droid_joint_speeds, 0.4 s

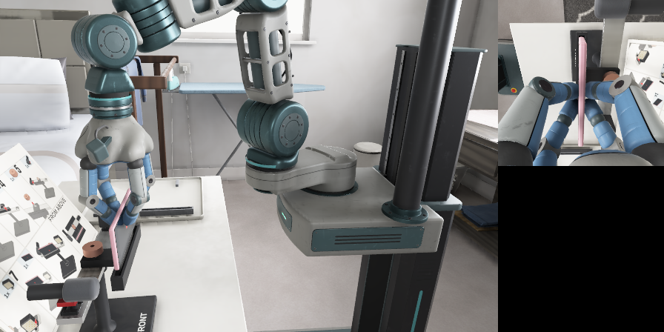R joints -27 -8 4 113 -1 63 78, 477 262 253, 0 1 -100, 74 -67 0, 11, tips 0 -14 157, 16 0 157, 0 16 158, -15 0 157. Torso joints 588. Base. Camera 324 803 533, -9 -93 -35, -100 9 2

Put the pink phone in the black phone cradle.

[0.00, 0.00, 0.03, 0.06, 0.00, -0.09, 0.00, 1.00, 0.000, 0.000, 0.000, 0.000, 0.000, 0.000, 0.000, 0.000, 0.000, 0.000, 0.000, 0.000, 0.000, 0.000, 0.000, 0.000]
